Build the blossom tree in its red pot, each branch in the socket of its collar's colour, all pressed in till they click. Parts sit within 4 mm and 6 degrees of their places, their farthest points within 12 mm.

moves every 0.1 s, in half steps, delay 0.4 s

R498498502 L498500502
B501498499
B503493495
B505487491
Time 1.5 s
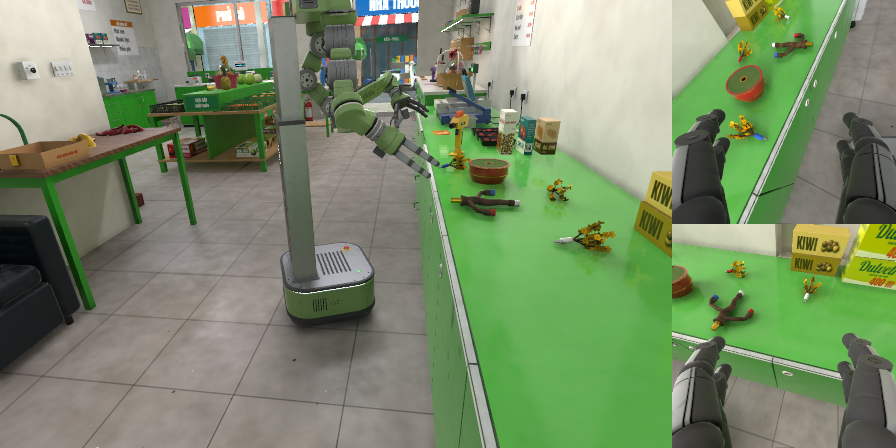C524 R550575515580560505509497400126t518426647i518574647m482574647r482426647e499548588 L580574714535562430407526476126t518574647i518426647m482426647r482574647e486561749

B507480486
B510474482
B512468478
L502500498 B514462474
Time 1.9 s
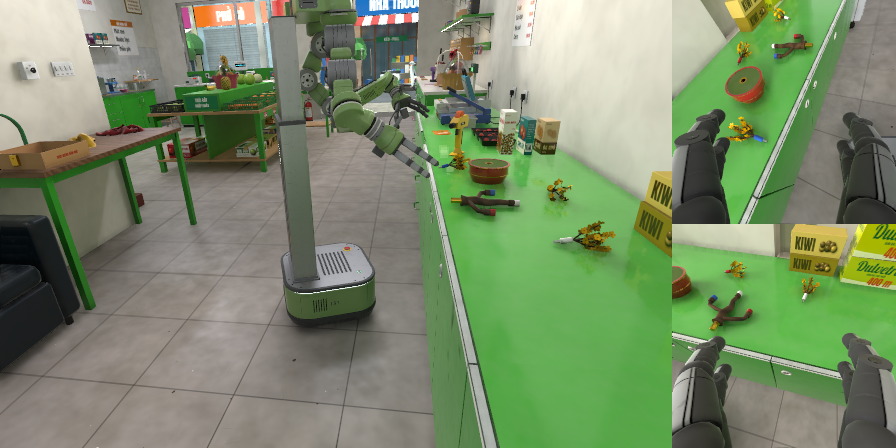C524 R549574514580560505508496400126t518426647i518574647m482574647r482426647e499548587 L581574713535562430406526476126t518574647i518426647m482426647r482574647e487561748

B515457471
B517453468
B518450465
B519447463
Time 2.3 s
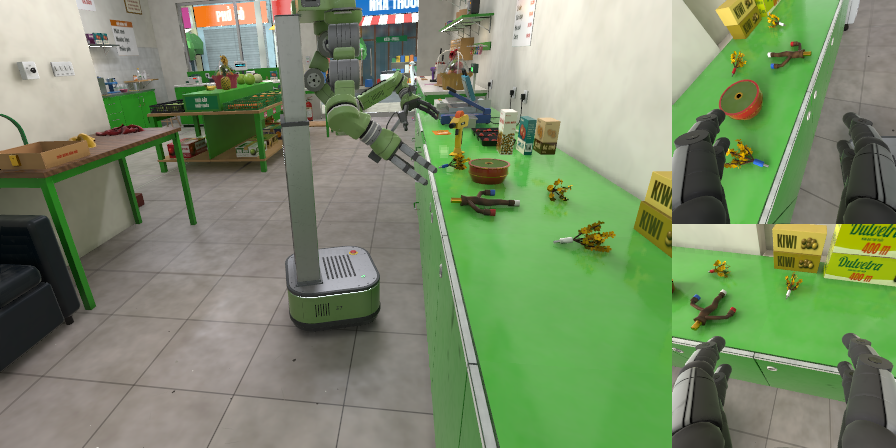C524 R545575497580560500502497400126t518426647i518574647m482574647r482426647e499548575 L589574693530562428405526482126t518574647i518426647m482426647r482574647e496561737

B519444462
B520442460
B520442460
B521441460
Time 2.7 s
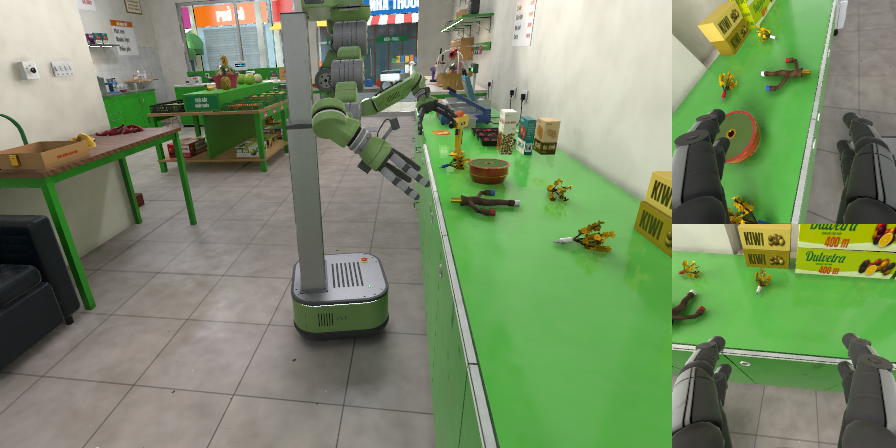C524 R536575471579560492492497400126t518426647i518574647m482574647r482426647e498548554 L599574661523562425404526492126t518574647i518426647m482426647r482574647e510561715

B521442460
B520444461
B519446463
B518449465
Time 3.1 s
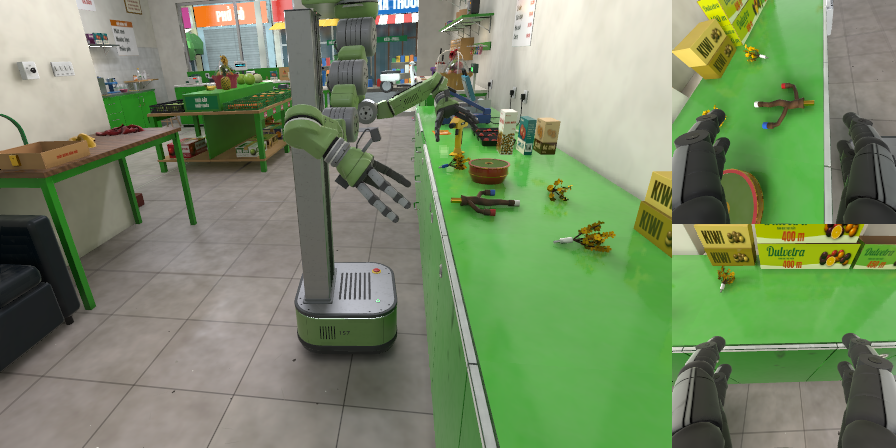C524 R521575440578560482480497402126t518426647i518574647m482574647r482426647e494548528 L607574622514562423403526504126t518574647i518426647m482426647r482574647e525561687

B516453467
B515458471
B514463474
B512468478
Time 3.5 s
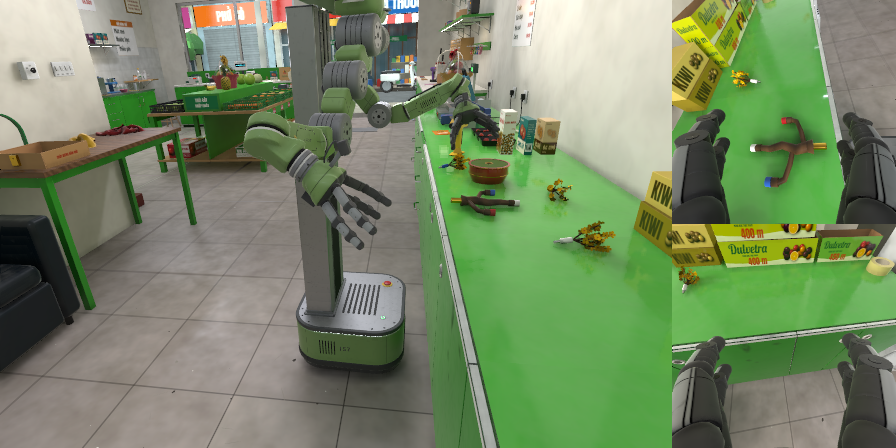C524 R504575413575560473469497405126t518426647i518574647m482574647r482426647e487548504 L611574583504562422405526515126t518574647i518426647m482426647r482574647e537561657

B510473481
B508479486
B505486490
B502493495
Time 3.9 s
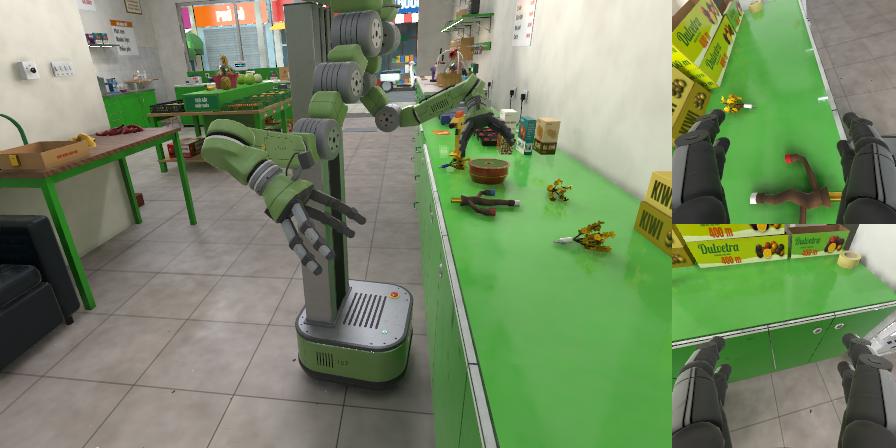C524 R488575395572560467460497408126t518426647i518574647m482574647r482426647e480548485 L610574555498562422406526523126t518574647i518426647m482426647r482574647e543561633

hold
hold
hold
hold
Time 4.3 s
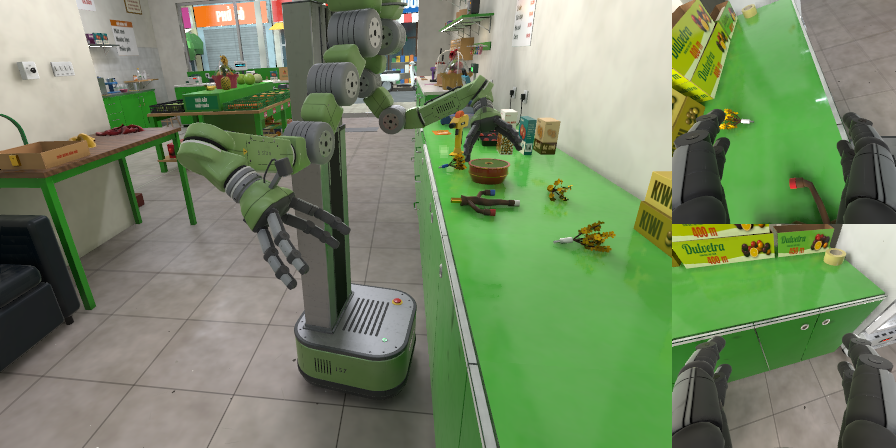C524 R481575386571560464457497410126t518426647i518574647m482574647r482426647e475548476 L609575542494562422407526527126t518574647i518426647m482426647r482574647e546561621

hold
Rt500503500i500498500m500498500r500502500 L502504496502494502500t500497500i500503500m500503500r500497500
Rt500508500i500492500m500492500r500508500 L505508493502488504500t500492500i500509500m500509500r500491500
Rt500512500i500488500m500488500r500512500 L509514489505476506500t500488500i500512500m500512500r500488500
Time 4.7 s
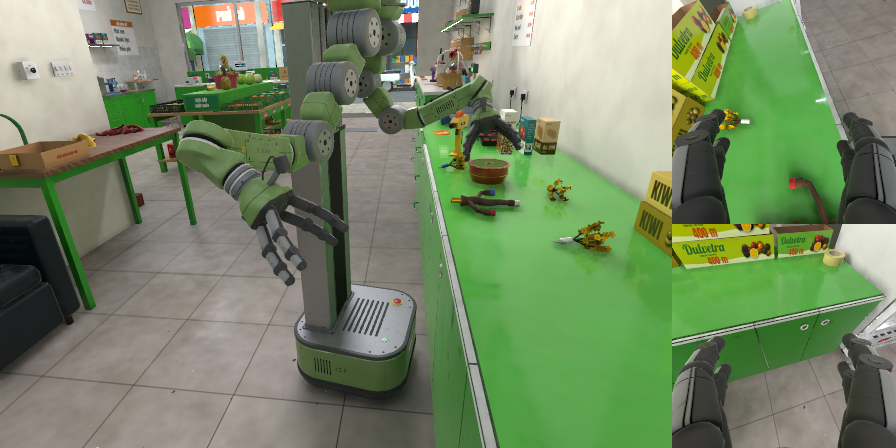C524 R481574388571560464457496410126t518426647i518574647m482574647r482426647e475548476 L609574543494562422407526527126t518574647i518426647m482426647r482574647e546561621

Rt500510500i500489500m500489500r500511500 L512520483507466509500t500489500i500511500m500511500r500489500
Rt500508500i500489500m500489500r500511500 L514526482510456513500t500492500i500511500m500511500r500489500
Rt500506500i500489500m500489500r500511500 L514530482512450513500t500494500i500511500m500511500r500489500
Rt500505500i500489500m500489500r500511500 L513532490512448513500t500495500i500511500m500511500r500489500
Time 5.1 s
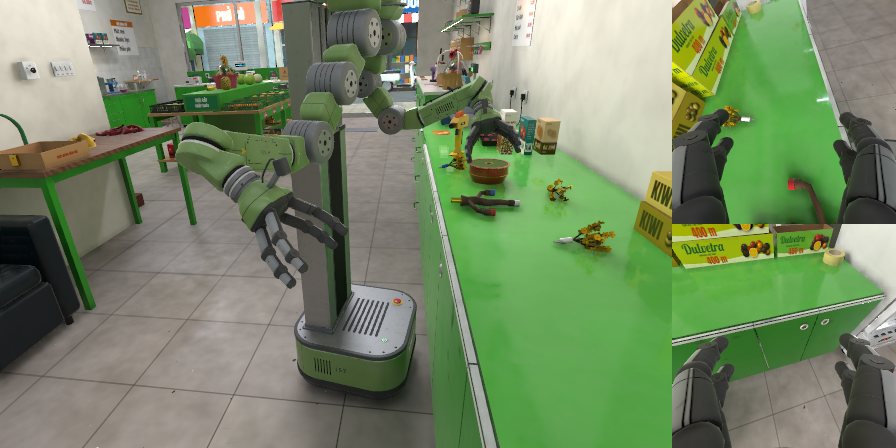C524 R481575387571560464457497410120t518432647i518568647m482568647r482432647e475548476 L610576541498563423405523521120t518568647i518432647m482432647r482568647e545561621

Rt500505500i500489500m500489500r500511500 L514532498512448513500t500494500i500511500m500511500r500489500
Rt500507500i500489500m500489500r500511500 L513532509512448513500t500493500i500511500m500511500r500489500
Rt500508500i500489500m500489500r500511500 L510532515512448515500t500492500i500511500m500511500r500489500
Rt500509500i500489500m500489500r500511500 L509530523510448515500t500492500i500512500m500512500r500488500
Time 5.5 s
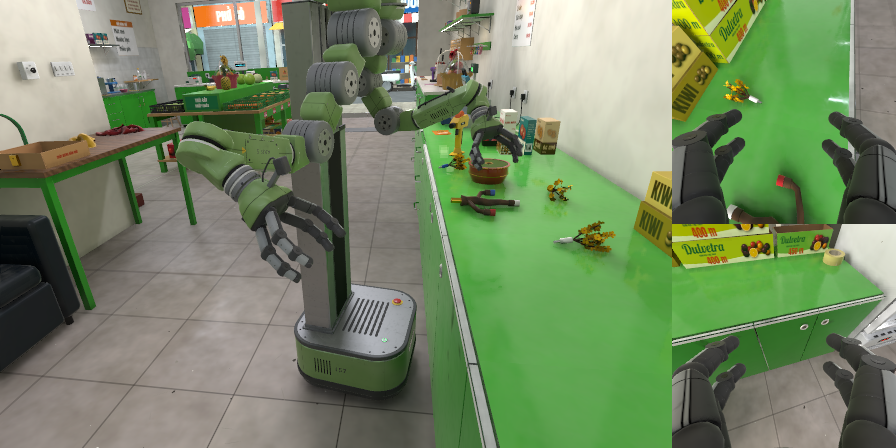C524 R481575387571560464457497410095t518443647i518554647m482554647r482446647e475548476 L613582537517570431401514490094t518557647i518446647m482446647r482554647e542562621

Rt500509500i500488500m500488500r500512500 L508530533512448513500t500491500i500512500m500512500r500488500
Rt500509500i500488500m500488500r500512500 L507532542512448513500t500491500i500511500m500511500r500489500
Rt500508500i500487500m500487500r500513500 L506532550512448515500t500491500i500505500m500505500r500495500
Rt500511499i500494499m500494499r500506499 L505532560512448515500t500489500i500504500m500504500r500496500
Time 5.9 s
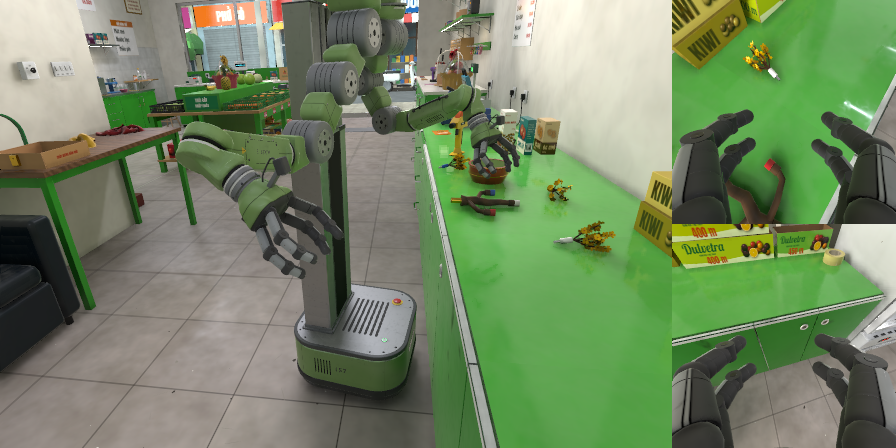C524 R481575387571560464457497410076t518450647i518542647m482542647r482458647e475548476 L616589538531577445410506458075t518549647i518458647m482458647r482542647e541561622

Rt500512499i500494499m500494499r500506499 L502534568512448515500t500495499i500508498m500508498r500492498
Rt500512500 L501532576512448515500t500480494i500531488m500531488r500469488
Rt500504499i500490498m500490498r500510498 L499532581512450515500t500496500i500499500m500499500r500501500
Rt500518493i500469487m500469487r500531487 L499530581512454513500i500491502m500491502r500509502
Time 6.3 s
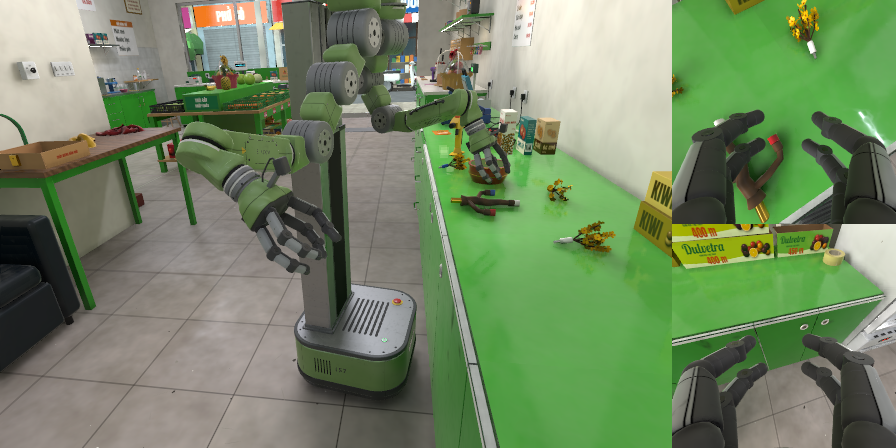C524 R481575387571560464457497410048t518463647i518527647m482527647r482473647e475548476 L618597549541586469436503423051t518537647i518470647m482470647r482530647e540560623

Rt500503501i500501501m500501501r500499501 L500526572511460511500i500484505m500484505r500516505
Rt500514496i500487495m500487495r500513495 L500516552507472507500
Rt500494503i500517506m500516505r500484505 L498510532504484504500e498504500
Rt500494502 L500504516502492502500e500504500
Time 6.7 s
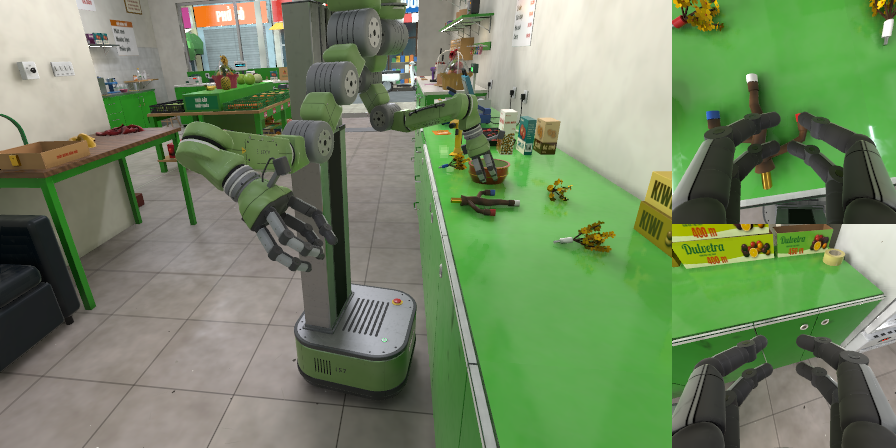C524 R481575387571560464457497410028t518475646i518519645m482519645r482481645e475548476 L618604566538592492469505405024t518524645i518484643m482484643r482516643e539559624

Rm500514504r500486504 L501500506e502502498
Le502500498
hold
hold
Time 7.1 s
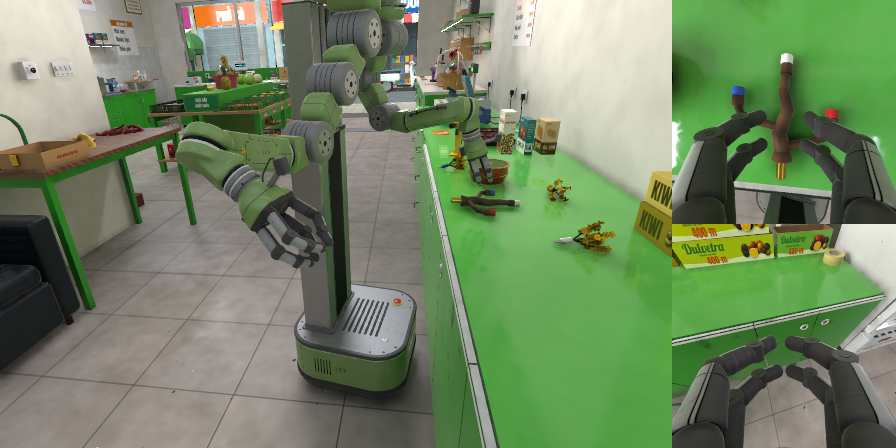C524 R481575387571560464457497410014t518483645i518513644m482513644r482487644e475549476 L617608577534594503487508401039t518528647i518473646m482473646r482527646e538558625

hold
hold
R501496506 L500500504
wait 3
L506504501500500504500
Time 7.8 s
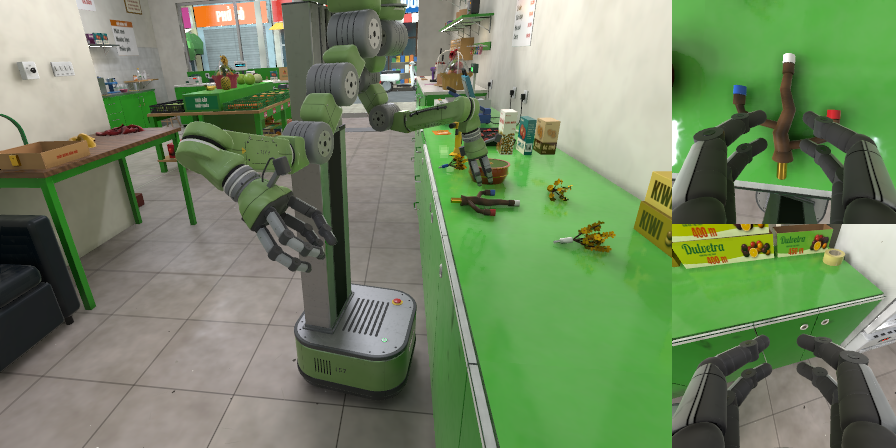C524 R481575387571560464457497410029t518477647i518522647m482523646r482477646e475549476 L618608577534594504487508401040t518528647i518473646m482473646r482527646e538559624

L516510498501500510500
L530520497504500518500
L542528495505502526500
L552534494505500530500
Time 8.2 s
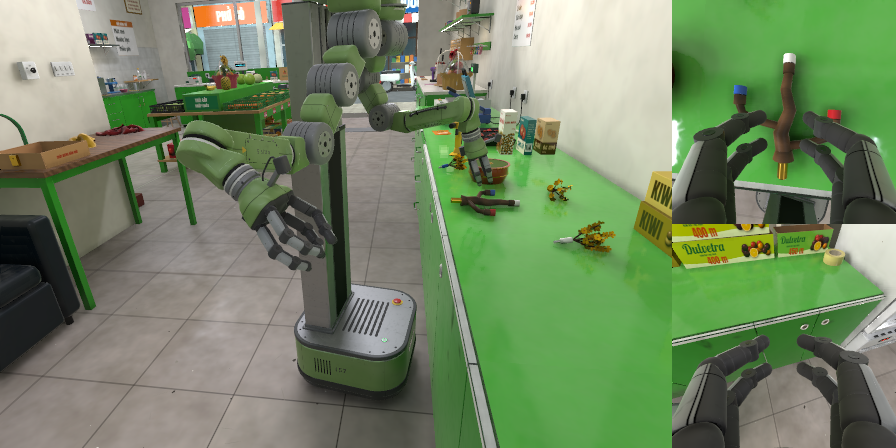C524 R481575387571560464457497410029t518477647i518522647m482523646r482477646e475549476 L618608577534594503487508401040t518528647i518473646m482473646r482527646e538559625

L558538493506500532500
L550538496505500530500
L538538500503500524500
L522538502501500512500
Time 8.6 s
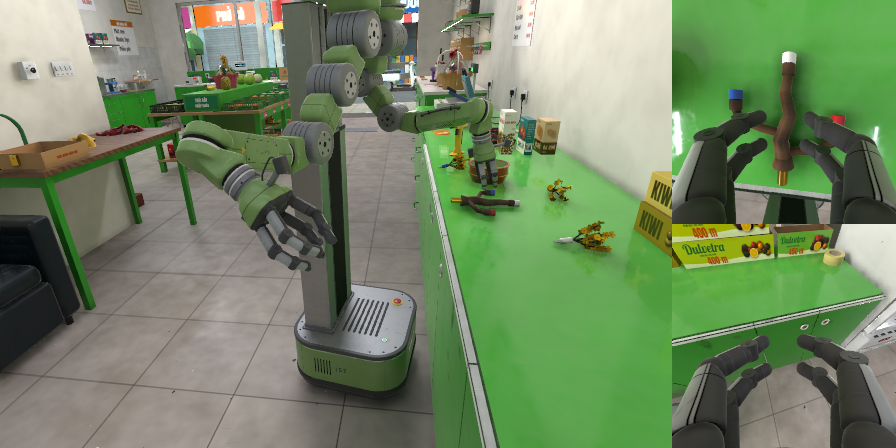C524 R481574387571560464457497410029t518477647i518522647m482523646r482477646e475549476 L623612576522597506486509401040t518528647i518472646m482473646r482527646e548558618

L508538503500500504500
L501534506
L499528506t500497500i500502500m500502500r500498500
L498522504t500495500i500505500m500505500r500495500
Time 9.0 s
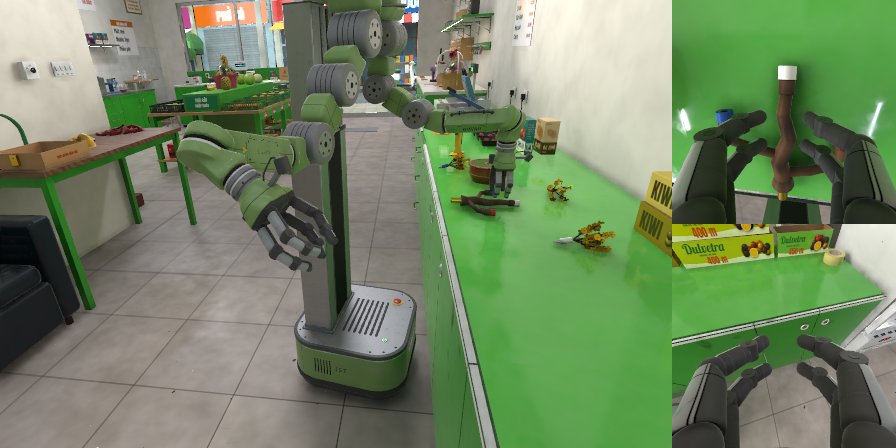C524 R481575387571560464457497410029t518477647i518522647m482523646r482477646e475549476 L634621575499600510484510402040t518528647i518472646m482472646r482527646e567554608

L498512502t500495500
L498506502t500495500i500505500m500505500r500495500
Lt500495500i500505500m500505500r500495500
Lt500495500i500505500m500505500r500495500
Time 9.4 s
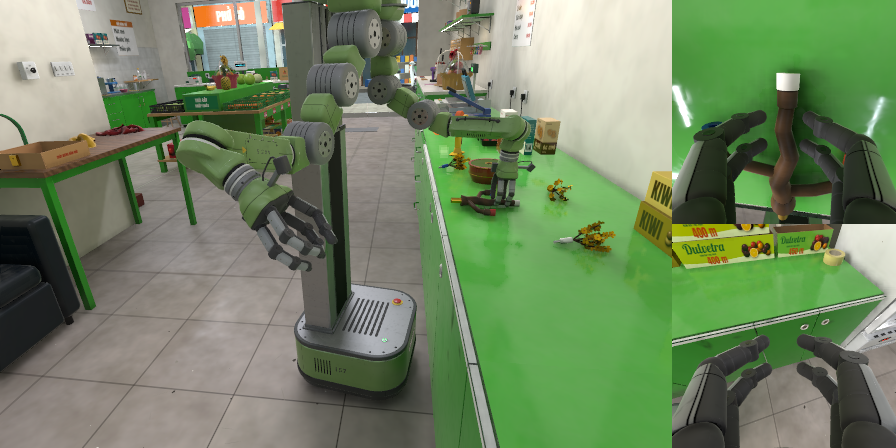C524 R481575387571560464457497410029t518477647i518522647m482523646r482477646e475549476 L635629576497599510484510402039t518528647i518473646m482473646r482527646e570556607

Lt500495500i500505500m500505500r500495500
L500500504500500502500t500495500i500505500m500505500r500495500
Lt500495500i500499500m500501500r500500499
Lt500495500i500499500m500499500r500500499
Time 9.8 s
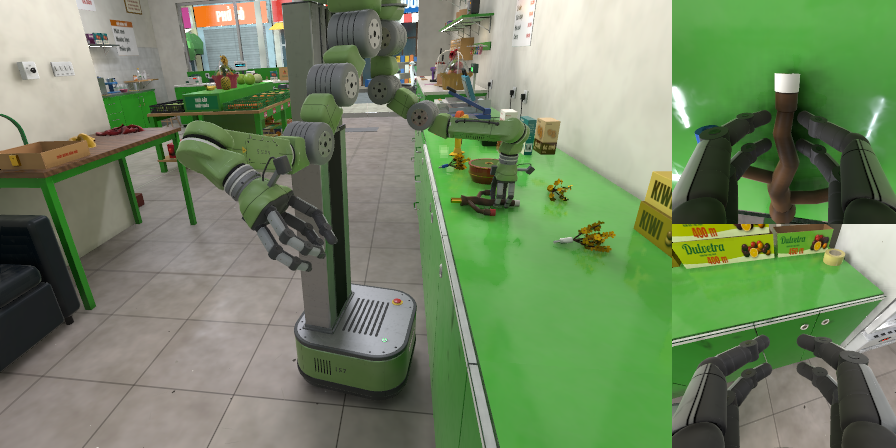C524 R481575387571560464457497410029t518477647i518522647m482523646r482477646e475549476 L635630576498599510484510402027t518521647i518479646m482479646r482522647e570556607

Lt500492497i500513495m500513495r500486495
Lt500475486i500540477m500539477r500461479
Lt500462472i500555455m500555455r500446457
Lt500459467i500556448m500556447r500444449
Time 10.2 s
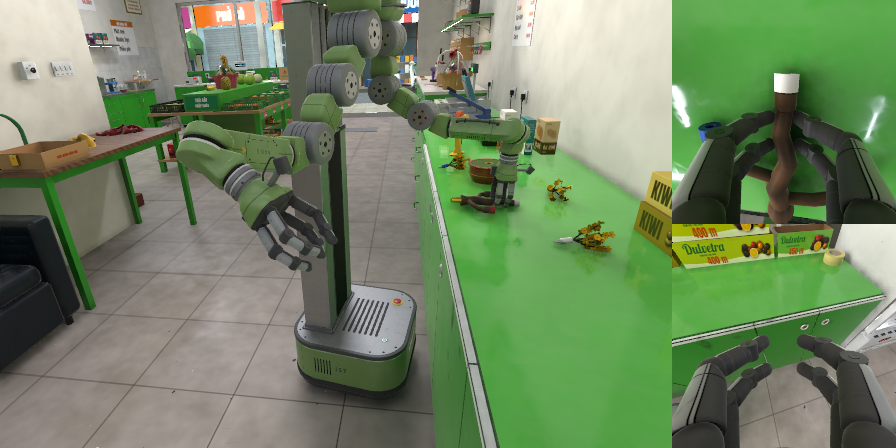C524 R481575387571560464457497410029t518477647i518522647m482523646r482477646e475549476 L635630576497599510484509402017t518516647i518482647m482482647r482520647e570556607

hold
L498492500i500555449m500555448r500446450
L498484500t500462470m500556448r500446452
L498472502
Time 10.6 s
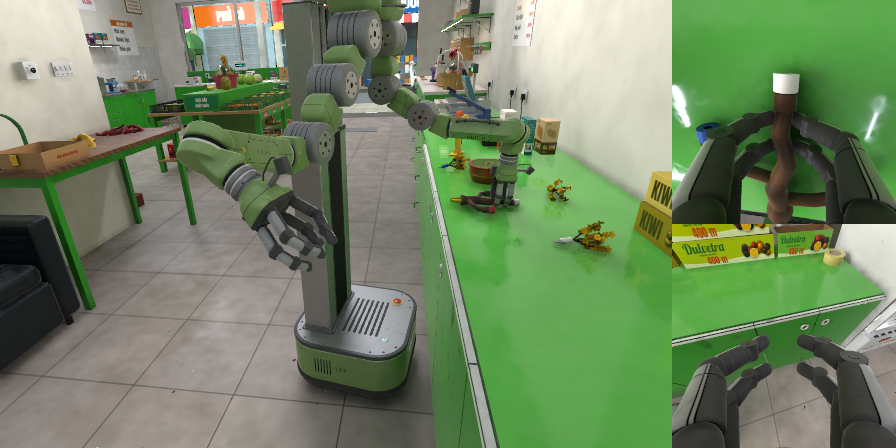C524 R481575387571560464457497410029t518477647i518522647m482523646r482477646e475549476 L635631576497599510483510402011t518512645i518485645m482484646r482516645e570556607

L498462502
L500456502
L500456502
L500468502
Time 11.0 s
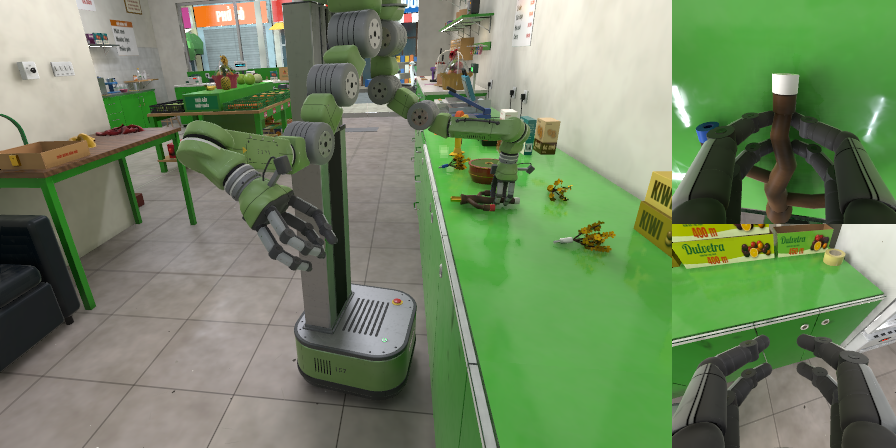C524 R481575387571560464457497410029t518477647i518522647m482523646r482477646e475549476 L635630576497599510484510402010t518511644i518485645m482484645r482515645e570556607

L500480502
hold
L498496502
hold
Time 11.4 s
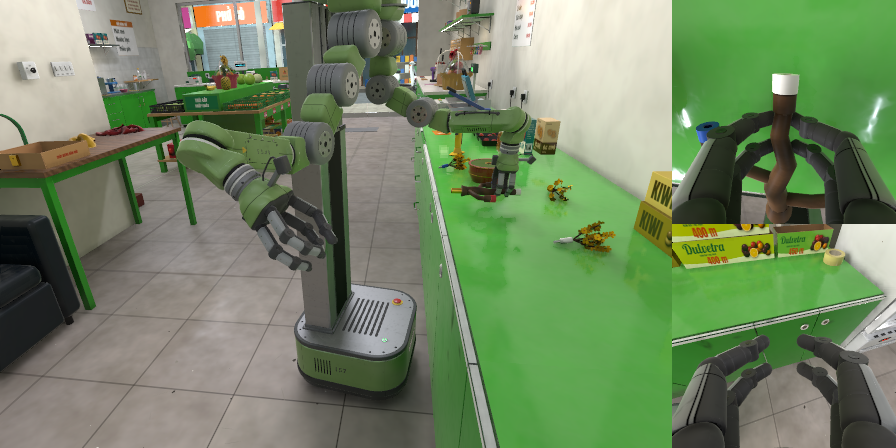C524 R481575387571560464457497410029t518477647i518522647m482523646r482477646e475549476 L635621576497599510484509402010t518511644i518485645m482484645r482515645e569553607

hold
L506490503496500498500
L515478504487502495500
Re500496498 L525460509477504489500e486510522
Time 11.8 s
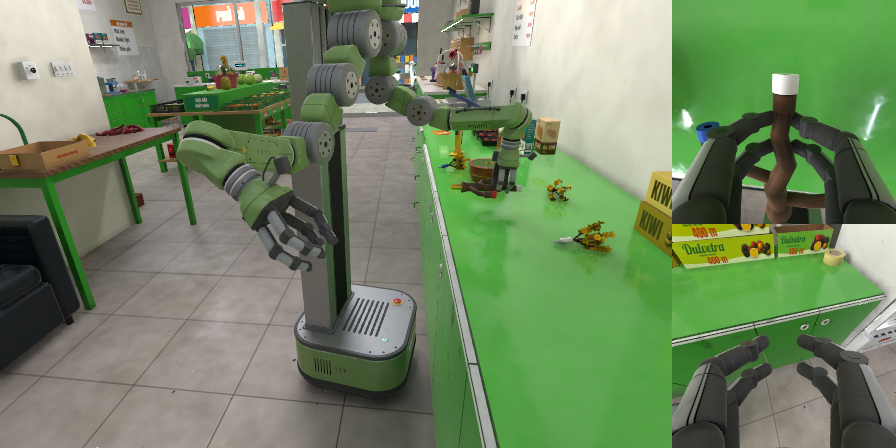C524 R481575387571560464457497410029t518477647i518522647m482523646r482477646e475549476 L635618576497599510484510402010t518511644i518485645m482484645r482515645e569552607

L538442514468504482500
L546428519463506476500
L551422524461508472500
L554420530460510468500
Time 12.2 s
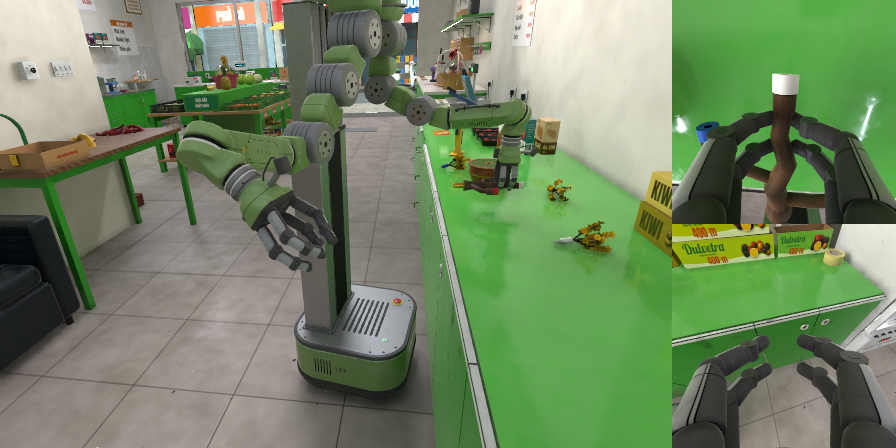C524 R481575387571560464457497410029t518477647i518522647m482523646r482477646e475549476 L636616576499600506483506402010t518511644i518485645m482484645r482515645e569552608

L552420534462512464500
L545424541465512460500
L542426548469510457500
L537432556473506455500
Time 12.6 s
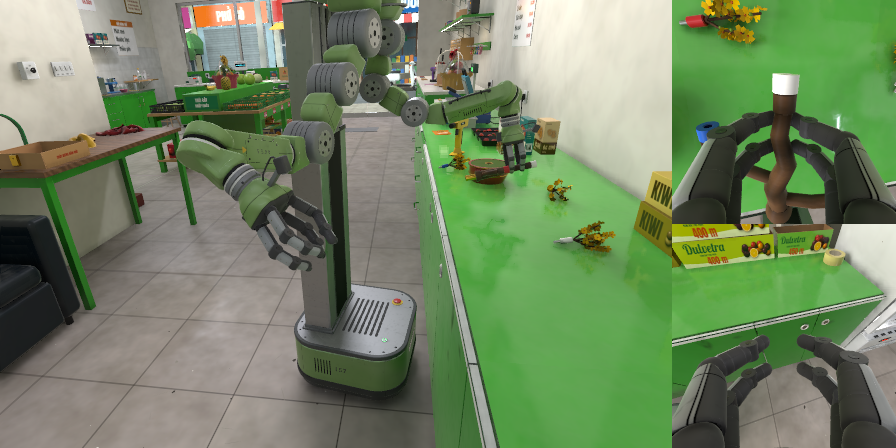C524 R481574387571560464457497410029t518477647i518522647m482523646r482477646e475549476 L647601579516596479477483404010t518511644i518485645m482484645r482515645e564554615

L531436563477504452500
L522444570480500450500
L517450579484494449500
L506458586488488451500
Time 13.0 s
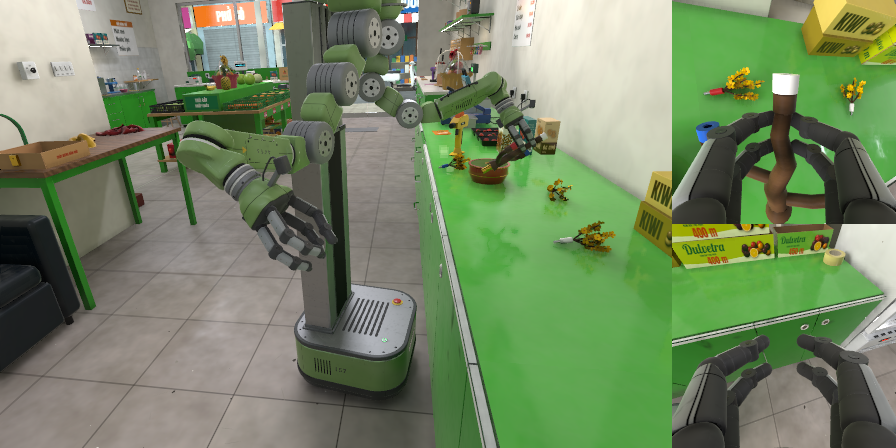C524 R481575387571560464457497410029t518477647i518522647m482523646r482477646e475549476 L659582588543575450459467415010t518511644i518485645m482484645r482515645e559556622

L498466593493482453500
L489476598497476454500
L481484601499472460500
L475494599502468466500
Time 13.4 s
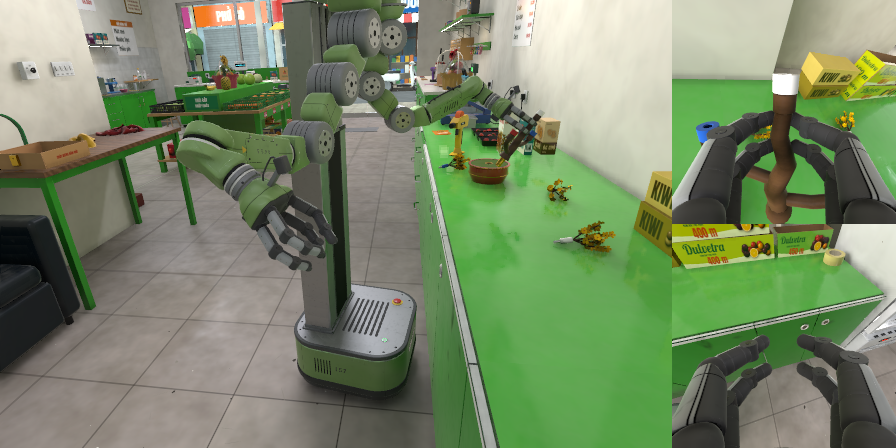C524 R481574387571560464457497410029t518477647i518522647m482523646r482477646e475549476 L665569604567547443449473418010t518511644i518485645m482484645r482515645e551561625

L471500598503464472500
L467506596505462477500
L464514593506462481500t501462471m499556447
L468520576506468485500
